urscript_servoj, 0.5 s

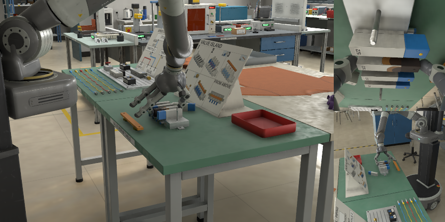R joints 46 56 49 110 -39 31 -154, 607 44 858, 15 40 -91, -94 34 0, 97, tips 0 -62 176, 30 125 157, 0 59 178, -30 124 157. Torso joints 788. Camera -409 -1048 1289, 65 70 -29, 73 -69 -1
servoj([0.8030, 0.9709, 0.8529, 1.9114, -0.6826, 0.5460, -2.6927])
rq_move(93)
set_thumb([0.000, -0.062, 0.176])
set_index([0.030, 0.125, 0.157])
set_middle([0.000, 0.059, 0.178])
set_ring([-0.030, 0.124, 0.157])
set_torso([0.788])

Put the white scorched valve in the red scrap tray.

servoj([0.8014, 0.9702, 0.8511, 1.9115, -0.6832, 0.5433, -2.6904])
rq_move(117)
set_thumb([0.000, -0.064, 0.176])
set_index([0.030, 0.118, 0.163])
set_middle([0.000, 0.051, 0.178])
set_ring([-0.030, 0.117, 0.163])
